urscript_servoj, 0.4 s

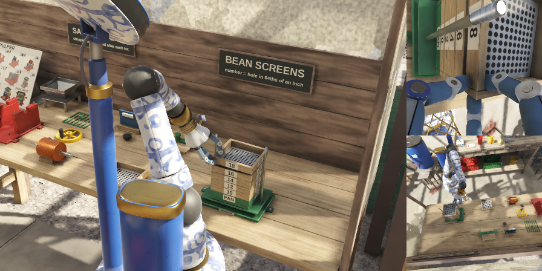R joints -69 24 -57 119 -21 46 153, 465 2 994, 20 -54 -82, -59 -73 34, 12, tips 0 -14 144, 12 7 144, -12 7 144. Torso joints 519. Base. Camera -954 -301 1859, 86 21 -47, 25 -97 3
servoj([-1.2038, 0.4203, -0.9935, 2.0685, -0.3600, 0.8106, 2.6678])
rq_move(234)
set_thumb([0.000, -0.014, 0.144])
set_index([0.012, 0.007, 0.144])
set_middle([-0.012, 0.007, 0.144])
set_torso([0.519])
set_base([0.000, 0.000, 0.0000])

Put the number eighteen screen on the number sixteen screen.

servoj([-1.2192, 0.4334, -0.9958, 2.0761, -0.3664, 0.8045, 2.6896])
rq_move(255)
set_thumb([0.000, -0.005, 0.140])
set_index([-0.007, -0.001, 0.131])
set_middle([0.003, 0.000, 0.136])
set_base([0.000, 0.000, -0.0001])
